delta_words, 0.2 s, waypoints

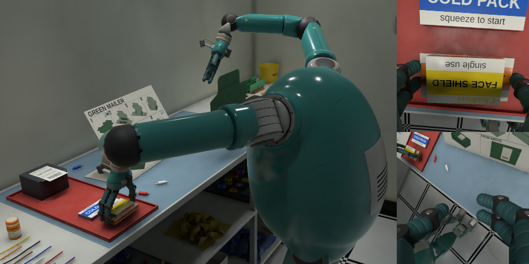R 22 376 1637, -41 83 -37, -5 39 92, 34, tips 0 -26 145, 12 25 146, -12 25 147. L -273 669 1167, -15 98 10, 51 0 86, 109, tips 0 68 145, 12 -58 147, -12 -59 147. Base. Camera 709, -1 34 94, 100 4 0

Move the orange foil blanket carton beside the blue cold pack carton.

R right 0 open 1t500500500i500500500m500500500 L left 23 up 12 away 16 close 15t500489502i500509501m500509501 B500500500
